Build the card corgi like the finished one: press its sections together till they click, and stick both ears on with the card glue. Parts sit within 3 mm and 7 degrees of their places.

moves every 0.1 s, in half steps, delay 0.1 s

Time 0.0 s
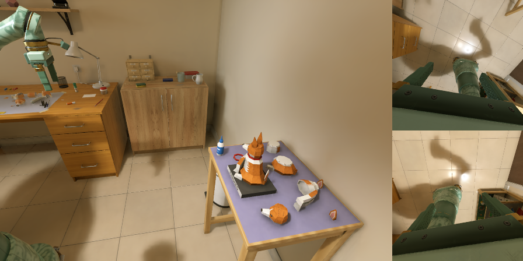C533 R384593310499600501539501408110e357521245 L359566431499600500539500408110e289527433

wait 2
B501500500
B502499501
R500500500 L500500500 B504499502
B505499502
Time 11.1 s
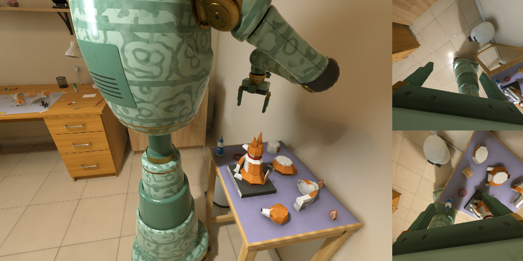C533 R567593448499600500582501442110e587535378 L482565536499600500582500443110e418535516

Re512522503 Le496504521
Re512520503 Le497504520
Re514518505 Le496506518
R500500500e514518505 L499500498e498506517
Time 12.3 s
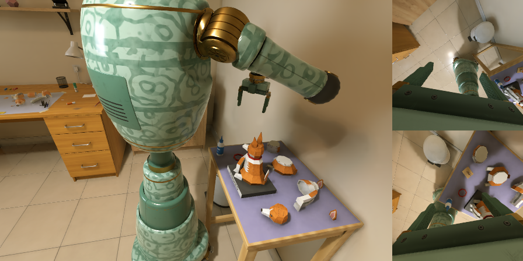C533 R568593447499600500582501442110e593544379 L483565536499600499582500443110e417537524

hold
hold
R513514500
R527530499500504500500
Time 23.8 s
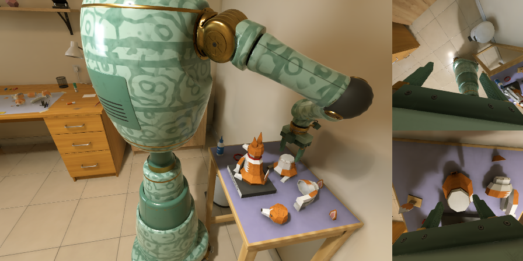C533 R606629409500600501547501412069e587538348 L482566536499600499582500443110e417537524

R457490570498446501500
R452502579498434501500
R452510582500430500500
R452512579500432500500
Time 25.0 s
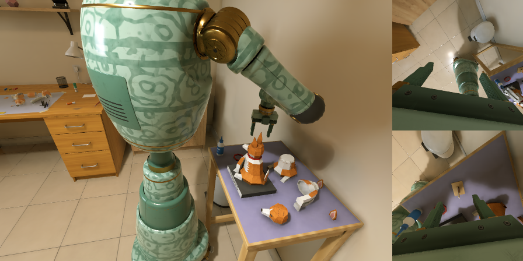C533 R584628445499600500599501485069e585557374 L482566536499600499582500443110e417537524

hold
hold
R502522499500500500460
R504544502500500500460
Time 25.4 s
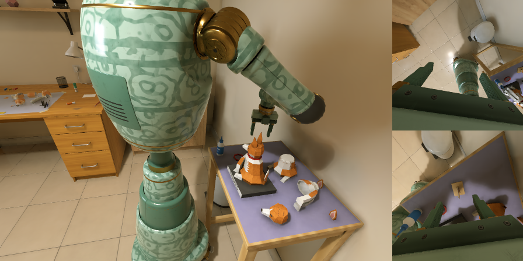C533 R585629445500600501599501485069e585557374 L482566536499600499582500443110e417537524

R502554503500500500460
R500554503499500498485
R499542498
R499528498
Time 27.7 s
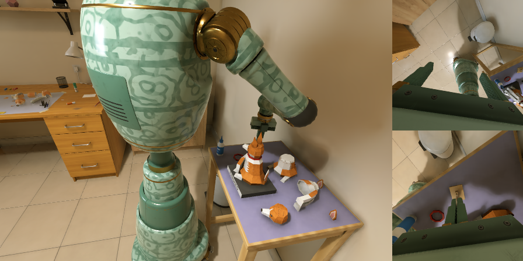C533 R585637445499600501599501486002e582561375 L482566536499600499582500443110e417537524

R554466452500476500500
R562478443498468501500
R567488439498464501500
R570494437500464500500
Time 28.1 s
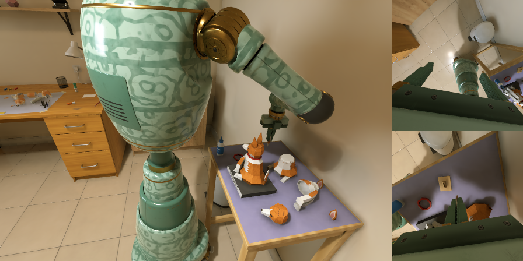C533 R596630436500600500600500503002e586553367 L482566536499600499582500443110e417537524

R570496437500462500500
R567500437500462500500
R564510442500468500500
R559522448500474500500
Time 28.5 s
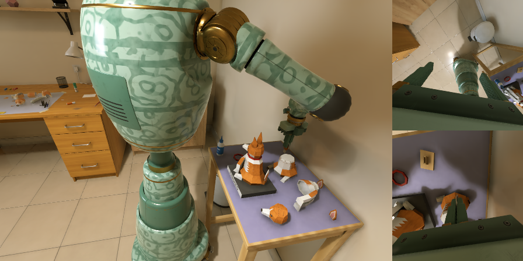C533 R611629422499600500595501531002e588546359 L482566536499600499582500443110e417537524

R541530461499482498500
R520530480499492498500
R504522495
R498510501
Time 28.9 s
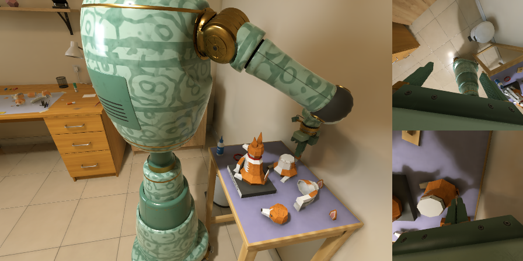C533 R620635414499600500590501544002e587547358 L483566536499600499582500443110e417537524

hold
hold
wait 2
R497506502500498500500
R496510505502496499500
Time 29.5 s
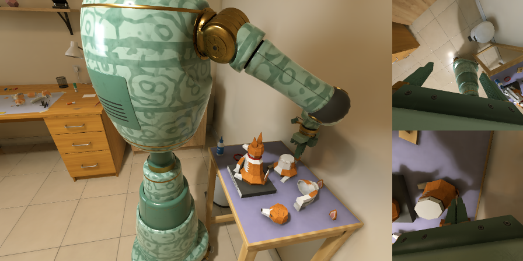C533 R620636414499600500590501544002e587548359 L482566536499600499582500443110e417537524

R496510505
R498508501
hold
hold
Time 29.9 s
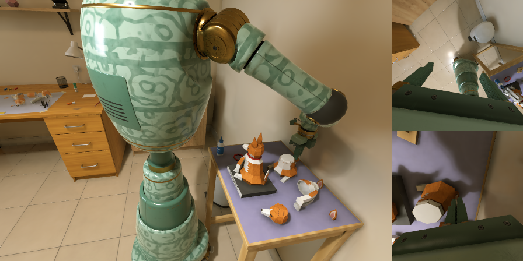C533 R620639415500600501589500545002e587550360 L482566536499600499582500443110e417537524

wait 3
R500506500
R500514500
R499516498
R499512498
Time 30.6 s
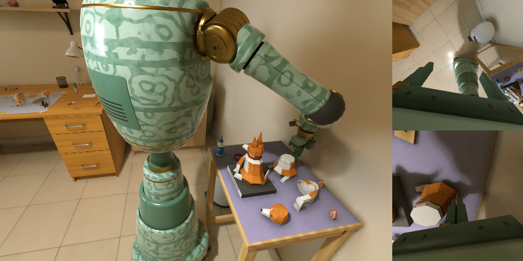C533 R620641415500600501589500545002e586551360 L482566536499600499582500443110e417537524

R500506500
R498502501
hold
hold
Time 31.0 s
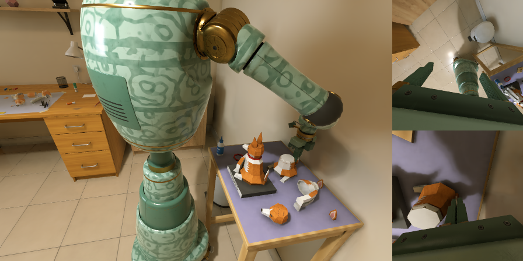C533 R620642415500600501589500545002e586552361 L482566536499600499582500443110e417537524

R499500498500500500512
hold
hold
R500498500
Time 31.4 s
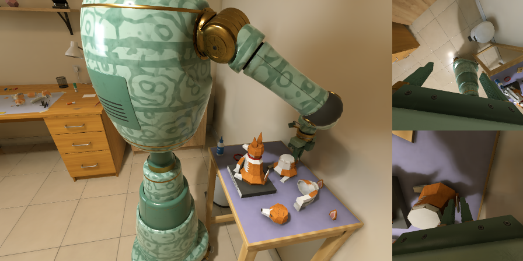C533 R620642415500600501589500545014e586552361 L482566536499600499582500443110e417537524

R500494500
R500478500
R500460500
R500442497
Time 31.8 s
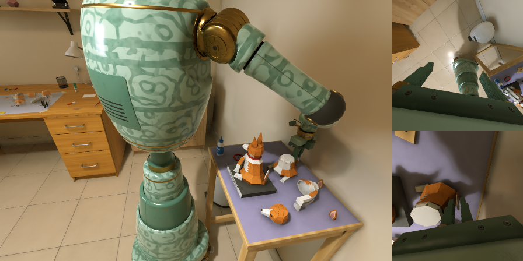C533 R620639415500600501589500545014e586551360 L483566536499600499582500443110e417537524

R500434493500496503500
R494442472499484506500
R488456451499470508532
R483472435500452513500
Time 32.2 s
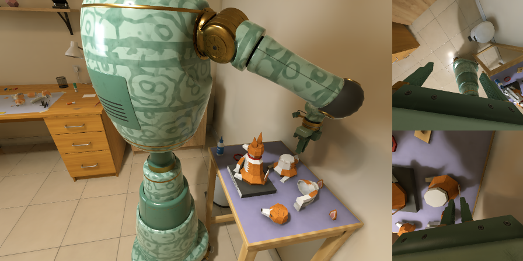C533 R619626411498600500585502553014e589542354 L482566536499600499582500443110e417537524

R480484427500438517500
R481492424502434519500
R481496424504434519500
R479498423507432520500
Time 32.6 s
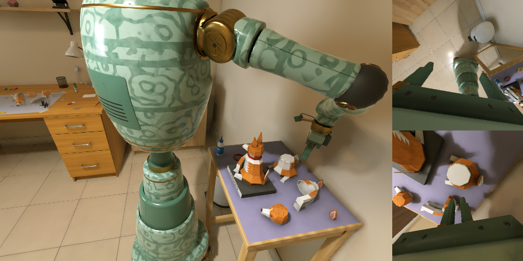C533 R615623395486599498552509585016e588532345 L482566536499600499582500443110e417537524

R481500424507432520500
R479504423510432520500
R479508423513434520500
R482512423513442520500
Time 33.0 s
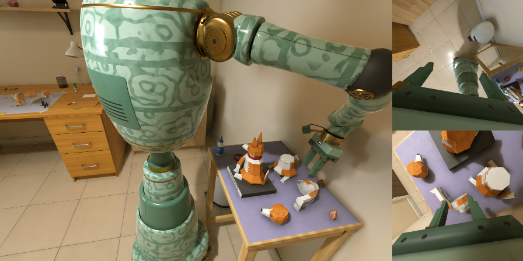C533 R610624378474596495502506600046e588524341 L482566536499600499582500443110e417537524

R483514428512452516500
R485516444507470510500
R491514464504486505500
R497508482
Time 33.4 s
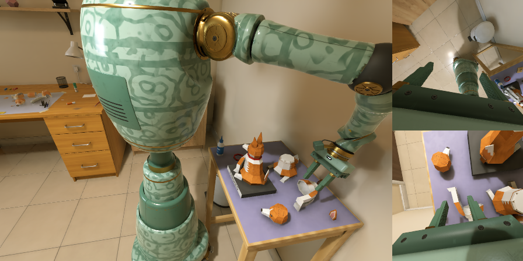C533 R607627364466594493473497596046e587521339 L482566536499600499582500443110e417537524

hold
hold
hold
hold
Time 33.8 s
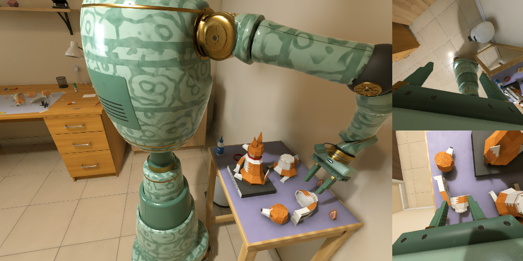C533 R607628363466594493472497596046e587521339 L482566536499600499582500443110e417537524

hold
R493498490498500504500
R486498481496500508500
R482498473495502514500
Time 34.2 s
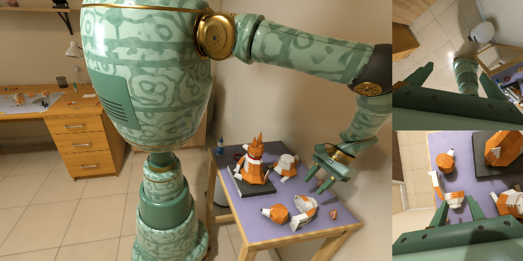C533 R606628362464593492472497596046e587521339 L482566536499600499582500443110e417537524

R481498472495502516500
R483498478494500512500
R487498482496500508500
hold
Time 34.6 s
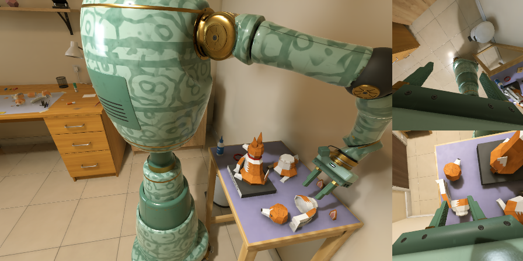C533 R602627356455589489473498596046e587523339 L483566536499600499582500443110e417537524

R498500497
hold
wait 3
R491500484
R480500467
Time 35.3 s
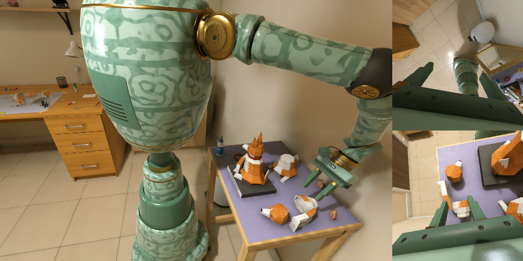C533 R602627356454588489473498596046e587523339 L482566536499600499582500443110e417537524

R471498455
R469498449
R476498458
R484498472
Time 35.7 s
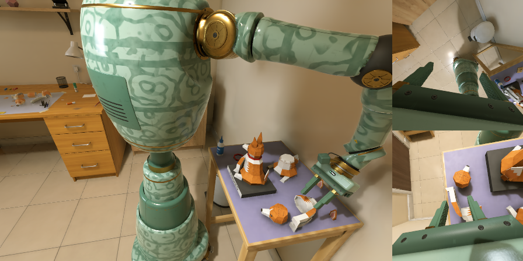C533 R596627347454588489473498596046e587517338 L482566536499600499582500443110e417537524

R490498487
hold
R500500500
R500500500
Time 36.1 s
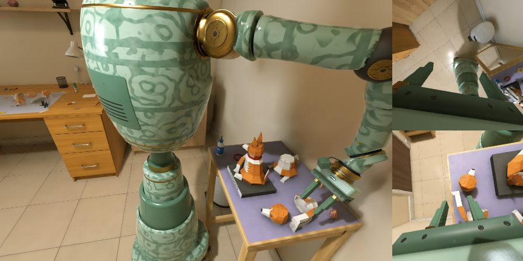C533 R594627343454588489473498596046e587515338 L482566536499600499582500443110e417537524

hold
hold
R500520497500502500479
R501540494500504500500
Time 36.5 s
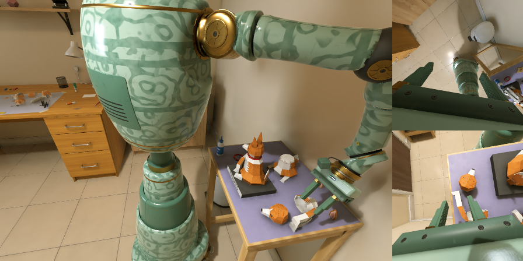C533 R594628343454588489473498596046e587515338 L482566536499600499582500443110e417537524

R500550497
R500552500
R498542501500500500500
R500528500
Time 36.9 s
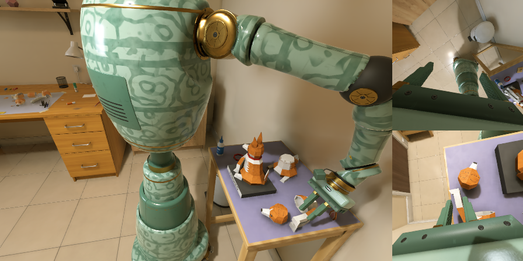C533 R594639342453588490475498597025e585526337 L483566536499600499582500443110e417537524

R500512500
hold
hold
hold
hold
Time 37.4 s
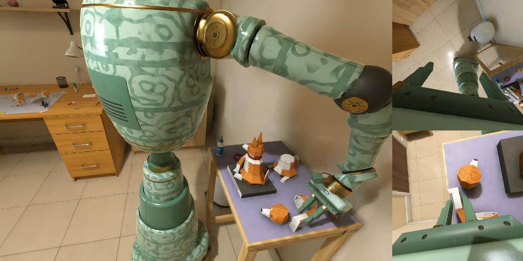C533 R594641343454588490475498597025e584530338 L482566536499600499582500443110e417537524

R499500498500500500497
hold
R500498500500500500497
R500498500
R500500500500500500497
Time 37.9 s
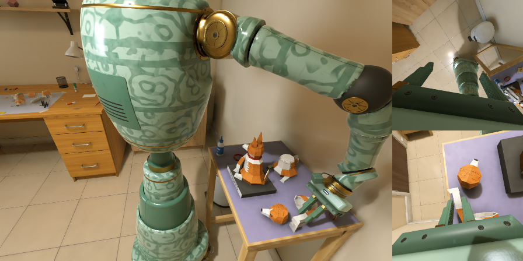C533 R594641342453588490475498597020e584530338 L482566536499600499582500443110e417537524

hold
R500498500500500500497
hold
R499500498500500500497
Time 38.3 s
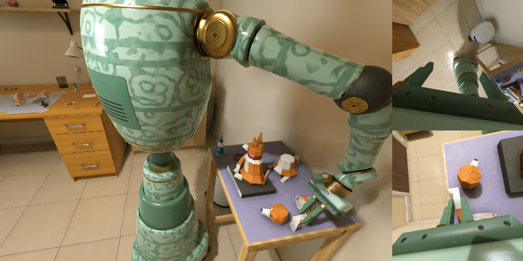C533 R594641342453588490475498597016e584530338 L482566536499600499582500443110e417537524

hold
R501490502
R502472503
R507464520494504495500
R515466546482512489500
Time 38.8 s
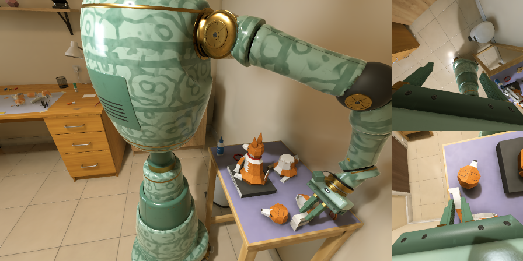C533 R594639343453588490475498597016e585528337 L483566536499600499582500443110e417537524

R518474564470520480500
R515484566460526470500
R509492566455532464500
R507496565456534458500
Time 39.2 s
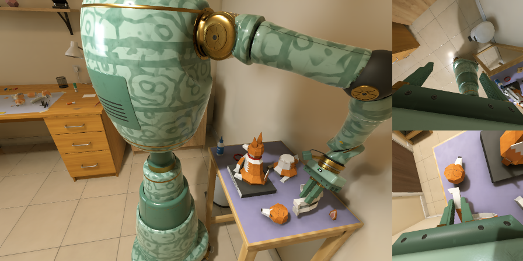C533 R597633355464590476490522597016e586524339 L482566536499600499582500443110e417537524

R501498564458534451500
R497498562461534449500
R493496560466532448500
R490496563468532444500
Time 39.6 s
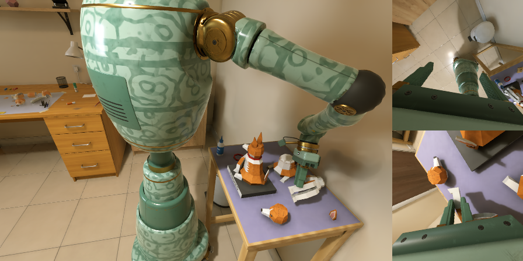C533 R598632369486587453525549583016e586536344 L482566536499600499582500443110e417537524

R486498561471530442500
R483498560474528439500
R480498560477524437500
R477498560481522434500
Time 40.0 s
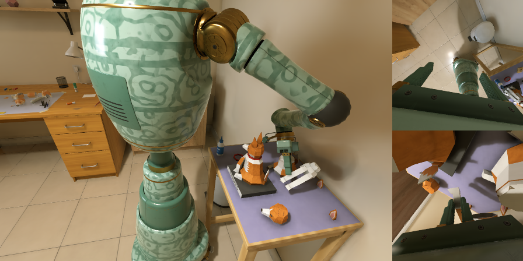C533 R595632383509575435563546562016e585551358 L482566536499600499582500443110e417537524

R473500563485520436500e497534602
R468504567490516440500e501516624
R474510565493510450500e493508623
R487520552496506468500e481510594
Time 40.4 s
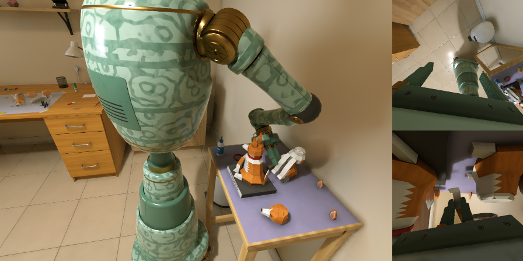C533 R589632397531557424587517547016e584559381 L482566536499600499582500443110e417537524

R501528534499502486500e477518555
R510528517
R512520506
hold
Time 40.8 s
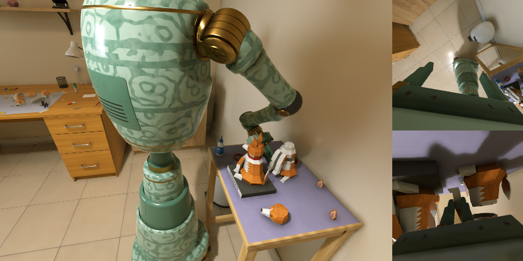C533 R589637406537550422589504545016e580562395 L482566536499600499582500443110e417537524

R500502500500500500500
hold
hold
hold
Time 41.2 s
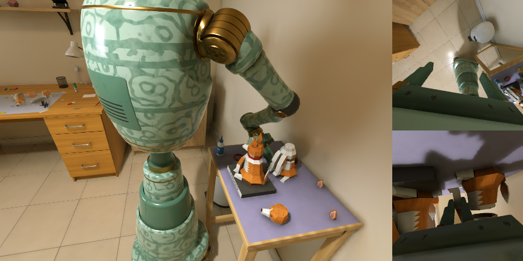C533 R590639406537550422589504545016e579563396 L482566536499600499582500443110e417537524

R504510499500500503500
R504520499
R502520499498502501500
R500512500
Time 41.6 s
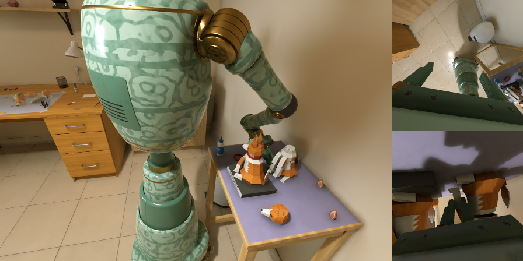C533 R591642406536550421589506544016e578565396 L482566536499600499582500443110e417537524

R500506500
R500502500
hold
hold
hold
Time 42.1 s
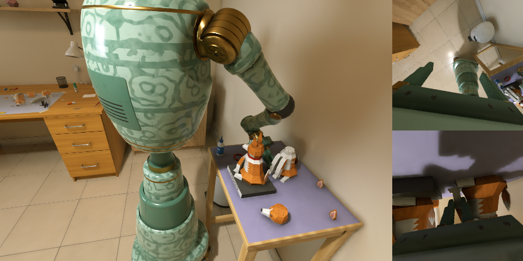C533 R591643406535550421590506544016e576566397 L482566536499600499582500443110e417537524

R500504500
R500508500500500500504
hold
R498500501
R496492511
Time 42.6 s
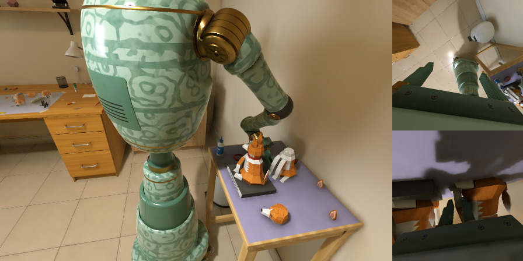C533 R591644406535550421590506544020e575567397 L482566536499600499582500443110e417537524

R491482522
R488464527504500502500
R491448527511500504500e539458498
R499440518519500508500e553440480
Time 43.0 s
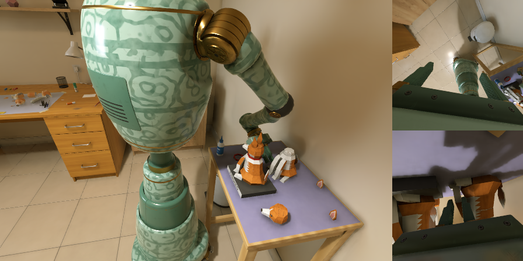C533 R589640410535551422589506544020e577564399 L482566536499600499582500443110e417537524

R504436512527500512497
R514438502531500514500
R522442493532502516497
R532448486532502516497
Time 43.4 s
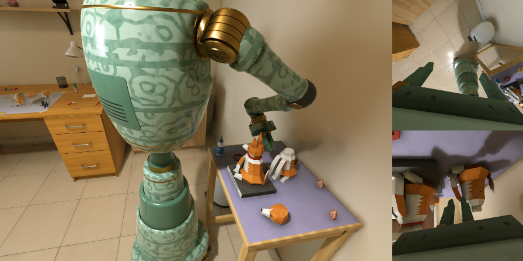C533 R590627413531568433589505546017e588552390 L482566536499600499582500443110e417537524

R537456479531500514497
R544464475531500514497
R547470472528500514497
R545484473523500510500
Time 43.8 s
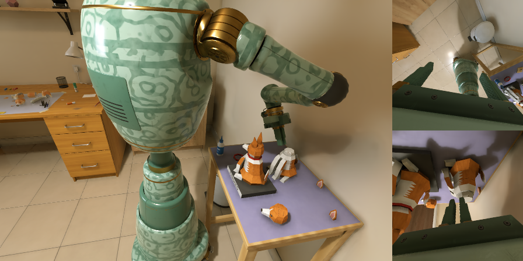C533 R598617410522585452589504546011e593541370 L482566536499600499582500443110e417537524

R539498478515500506500
R523512488508500504500
R508520494
R500514497
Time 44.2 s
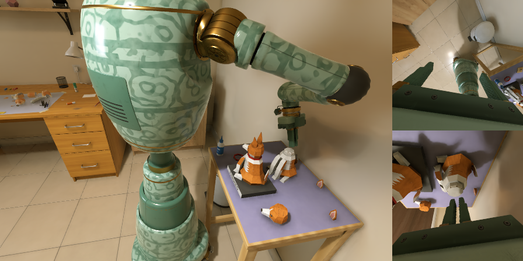C533 R606616405516592463588503547009e593536359 L482566536499600499582500443110e417537524

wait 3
R500500500
hold
hold
R498506501
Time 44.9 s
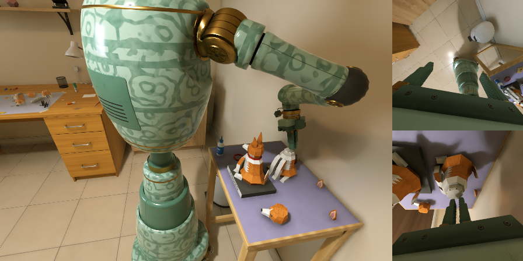C533 R606618405516592463588503547009e593536360 L482566536499600499582500443110e417537524

R497514502
R497516502
R498512501
R498506501
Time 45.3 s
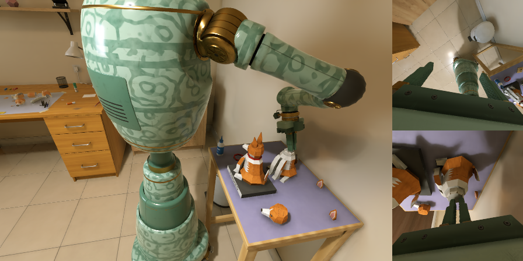C533 R606620405516592463588503547009e593538361 L482566536499600499582500443110e417537524

hold
hold
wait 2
R499484498
R496466501501502502500
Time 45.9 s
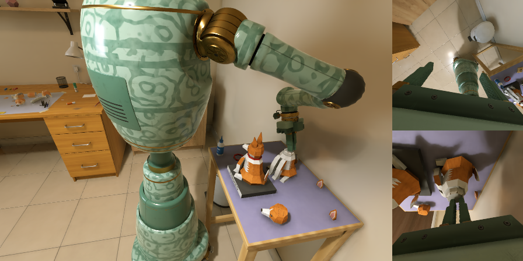C533 R606620405517592463588503547009e593538361 L482566536499600499582500443110e417537524

R478462511503510500500
R457474523504520499540
R440492533509540498540
R432508536513556498540
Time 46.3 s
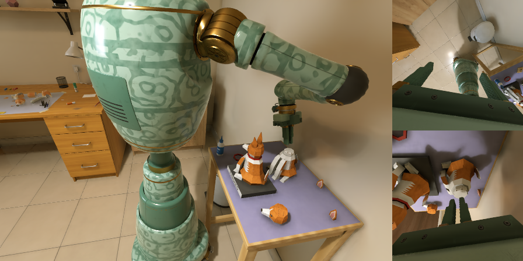C533 R599614409513593464593501536026e593536361 L482566536499600499582500443110e417537524

R431516537514564499540
R432520536511570502500
R434524535507570502500
R434528535506570501500
